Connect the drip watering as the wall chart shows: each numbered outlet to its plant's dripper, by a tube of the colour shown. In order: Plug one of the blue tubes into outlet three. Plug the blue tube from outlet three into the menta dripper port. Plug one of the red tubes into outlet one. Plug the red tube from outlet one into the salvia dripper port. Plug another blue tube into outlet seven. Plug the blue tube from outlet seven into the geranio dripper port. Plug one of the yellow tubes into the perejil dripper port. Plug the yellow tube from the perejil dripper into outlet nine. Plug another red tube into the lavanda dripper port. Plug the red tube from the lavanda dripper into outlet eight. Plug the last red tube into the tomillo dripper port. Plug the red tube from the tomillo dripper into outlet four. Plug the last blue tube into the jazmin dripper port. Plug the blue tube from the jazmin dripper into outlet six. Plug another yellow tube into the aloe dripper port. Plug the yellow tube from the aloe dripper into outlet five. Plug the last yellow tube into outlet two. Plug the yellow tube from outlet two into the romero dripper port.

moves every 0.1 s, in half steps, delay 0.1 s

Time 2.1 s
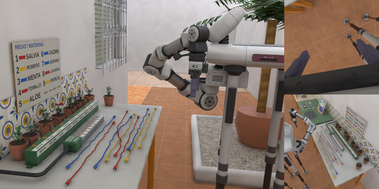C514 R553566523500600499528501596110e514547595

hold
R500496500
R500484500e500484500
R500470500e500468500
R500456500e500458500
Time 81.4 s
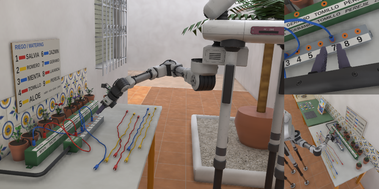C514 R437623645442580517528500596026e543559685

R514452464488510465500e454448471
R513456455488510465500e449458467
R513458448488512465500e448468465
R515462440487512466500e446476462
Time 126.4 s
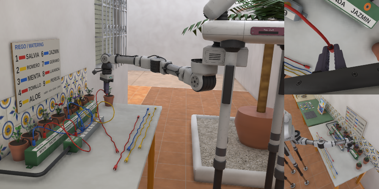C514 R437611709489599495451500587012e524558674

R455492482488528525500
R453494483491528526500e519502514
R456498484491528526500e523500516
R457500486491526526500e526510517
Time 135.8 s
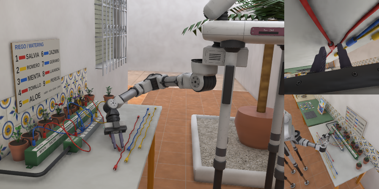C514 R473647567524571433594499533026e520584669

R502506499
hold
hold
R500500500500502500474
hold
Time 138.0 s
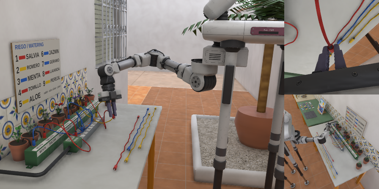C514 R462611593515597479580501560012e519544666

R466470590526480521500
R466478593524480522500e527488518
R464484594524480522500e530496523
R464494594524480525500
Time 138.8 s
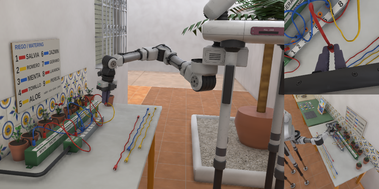C514 R445607635478596515557500582012e533539675

R464526579519480528500e537512526
R464534572517480529500e534520525
R464542565516480530500
R463548556516480530500
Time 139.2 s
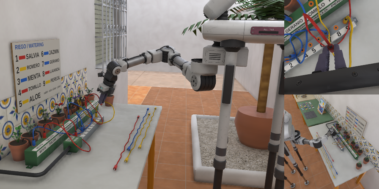C514 R438613649458588522546500589012e540543680

R465552548514480532500
R467556537511482531500
R469558526509484528500e517560518
R474556515508488519500e504554509
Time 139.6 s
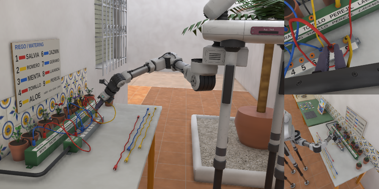C514 R431625658437574522533500594012e545555685

R479548509505492511500e498542504
R488528503
R496510501
hold
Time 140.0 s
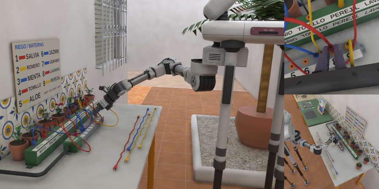C514 R428631659433571522530499595012e544561685

hold
hold
R500508500
R500516500
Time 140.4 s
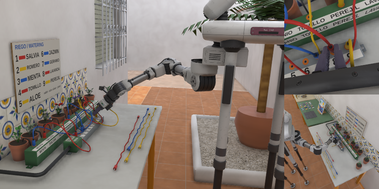C514 R428632659433571522530499595012e544561685

R499520498
R499520498498500501500
R500518500
R500518500
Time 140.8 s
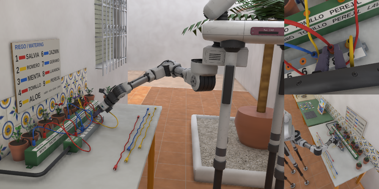C514 R428636659432570521530500595012e544565685

R500524500
R500528500
R500526500
R500518500
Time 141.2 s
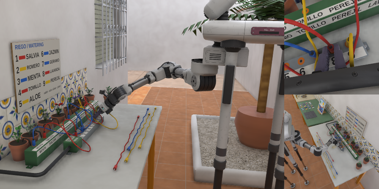C514 R428638659431569522530500595012e544567686

R500506500
R500498500
R500496500e496484498
hold
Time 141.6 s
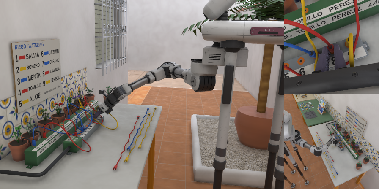C514 R428638659433571521530500595012e543566685

hold
hold
R500496500500500500510
hold
hold
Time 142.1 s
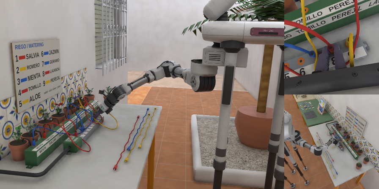C514 R428637659433571521530500595021e543565685

hold
hold
hold
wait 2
R520480494
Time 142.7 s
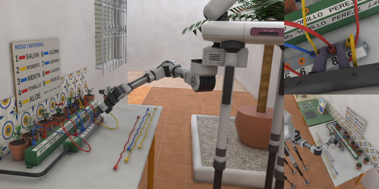C514 R428637659433571521530500595022e543565685

R538460489
R541450489498498494500
R535452491497496485504e516432499
R527450497494494477500e505418489
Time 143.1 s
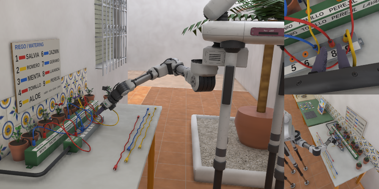C514 R436627657436574519529500596022e549555687

R522450500492492469500
R524452503491492465500
R524452503490490463500
R526456507490488463500
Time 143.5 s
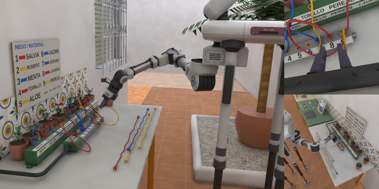C514 R441618657452587512523499597026e549541683

R530460509493486464500
R532464512494484466500
R535468513494484466500e490510499
R539472515496482465500e486516500
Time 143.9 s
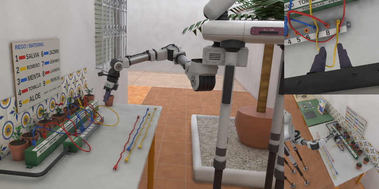C514 R447609659475597503512500599026e547540682

R541476518498482465500
R542482520499480467500
R543486522501480468500
R544490523503478469500
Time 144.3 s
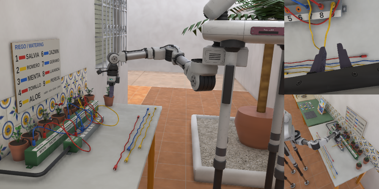C514 R456605663500600500497500600026e545540681

R545494525503476469500
R547498527504474471500
R547500527506474472500e496488493
R545504525507474474500e496488493
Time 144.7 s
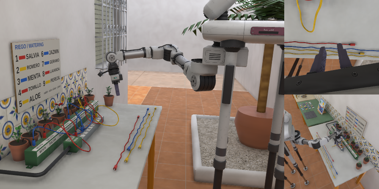C514 R468604669524597506477500597026e543539680

R545510525508472476500e498494497
R544516526509470477500e502496499
R542516527508470480500
R540520524509468482500
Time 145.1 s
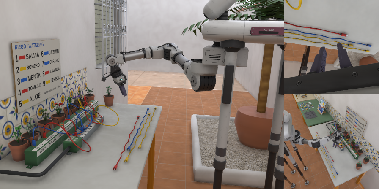C514 R476606674536592517458500591026e543538680

R539524522509468482500
R536528522511468483500
R533532521510466486500
R531534521511466488500e509498503
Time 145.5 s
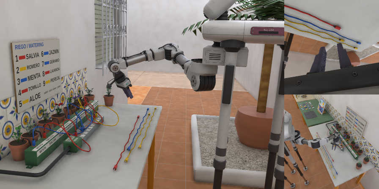C514 R485613680541584535435500576026e545538681

R529536519511466491500e508494502
R524538515511464491500
R522542514509464492500
R518544512508464494500
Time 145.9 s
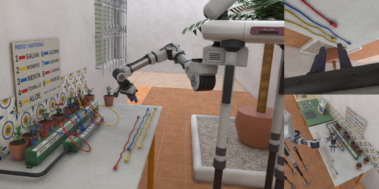C514 R491621683535578552417500556026e547538682

R515546512508464494500
R511548509509464496500
R509548506508462497500e508522509
R507550503508462497500e516536516
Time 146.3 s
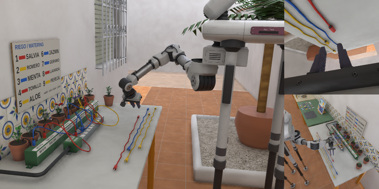C514 R493632686521573565405500531026e549541683

R504548502506466498500
R502528503504478499500
R500508500
hold
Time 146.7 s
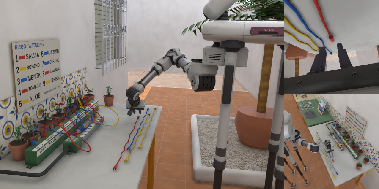C514 R494638686510571570401500514026e550545685

R500500500
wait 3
R501500502
hold
hold
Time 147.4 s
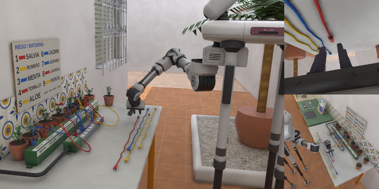C514 R494638686510571570401500514026e551545685

hold
R503516522500498500500
R506530542
R506536542499498498500
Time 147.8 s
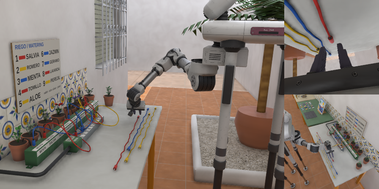C514 R494641691509571570401500514026e552547686

R507534532500496500500
R503530519
R503524512500500500500
R501514504
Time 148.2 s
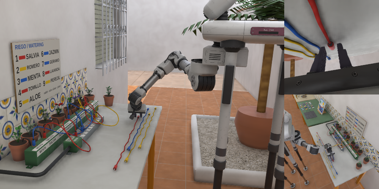C514 R495648696509571570401500512026e554551687

hold
hold
R498502501500500500474
hold
hold
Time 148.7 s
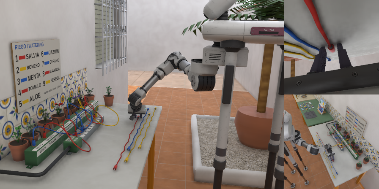C514 R495648696509570570401500512022e553552687

hold
hold
hold
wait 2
R496480498496504501500
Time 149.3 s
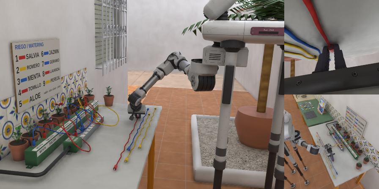C514 R495648696509570570401500512012e553552687

R492460496489508502500
R483450492483516504500
R474450491479522504500e508476497
R467450486474524505500e502480496
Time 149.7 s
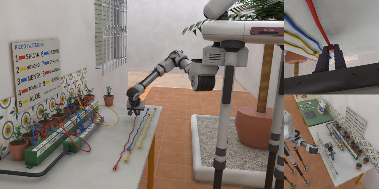C514 R492639695514578561403500523012e556547687

R460452483474524508500e498490497
R455454480475524509500e493498497
R451458477475526509500e486502497
R447460475476526511500e481506496
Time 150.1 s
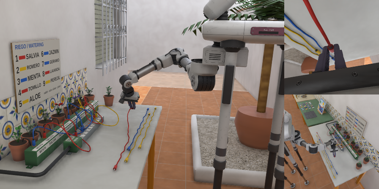C514 R482628690518589541409500541012e554545686

R443462473477524513500e478508496
R438464472478524514500e475512495
R435466471477526516500e471510493
R434470470477526516500
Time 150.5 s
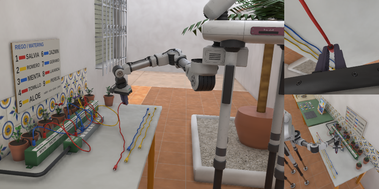C514 R471621685515596524417499555012e549547685

R432472466479524516500
R430474467481524518500
R430476467482524519500
R429480466483524521500e474512491
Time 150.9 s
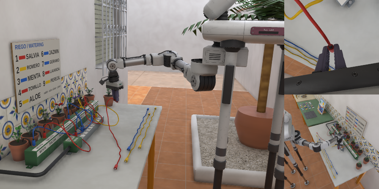C514 R454614677504600504430500572012e542551683

R427484467483526521500e473510489
R427486467483526521500
R427488467484524523500
R430492467486524526500
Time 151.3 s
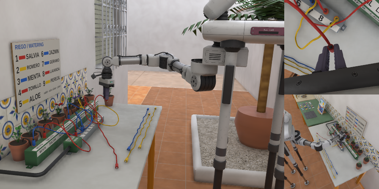C514 R439611669488599492445500583012e535554680

R431494469488524525500
R433498472488526525500e487512494
R433502472489526527500
R439504473491524526500
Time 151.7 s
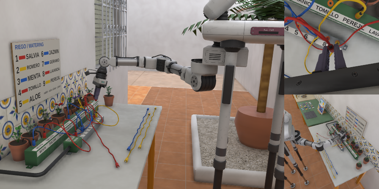C514 R424611663468594487462500593012e532558679

R442508474491524526500
R443512480492524527500
R447516482494524528500
R454520485497526528500e501510502
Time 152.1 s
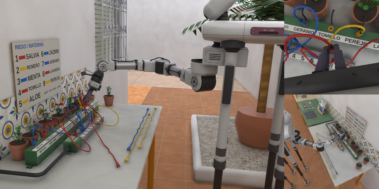C514 R413612659451586488477500597012e531563679

R458524487497526528500
R463526491498522526500
R467530493498520523500
R472534494499514517500
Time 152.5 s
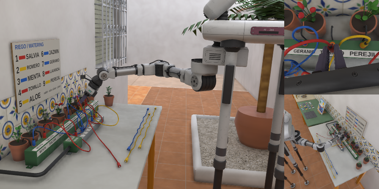C514 R404617656434575497495500600012e530566678

R479534497499508510500
R488520501
R496508501
hold
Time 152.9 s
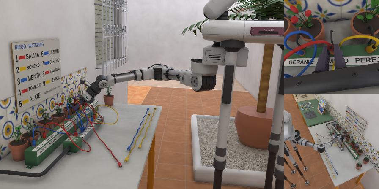C514 R400623656429571501501500600012e528570677

hold
hold
R498504489491500501500
R496508479482500502500e503514501
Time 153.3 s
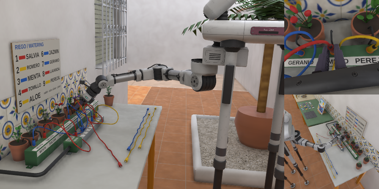C514 R400623656429571500501501600012e528571677

R497514488485500503500
R500514500491500501500
R502510511
R504504517500500500500
